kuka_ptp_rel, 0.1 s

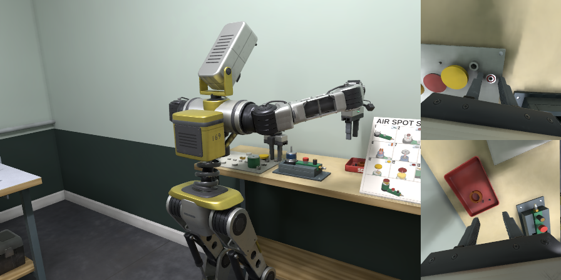R joints 105 44 -104 68 101 -90 -64, 544 -328 153, 0 0 -100, -100 8 0, 50. L joints 87 12 -100 80 89 -79 61, 470 13 17, 0 0 -100, -11 -99 0, 34. Torso joints 406. Base. Camera -975 -908 536, 71 67 -23, 67 -74 -6

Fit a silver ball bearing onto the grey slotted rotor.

L: PTP_REL {A1 -0.02, A2 0.00, A3 -0.01, A4 0.07, A5 -0.02, A6 -0.02, A7 0.34}
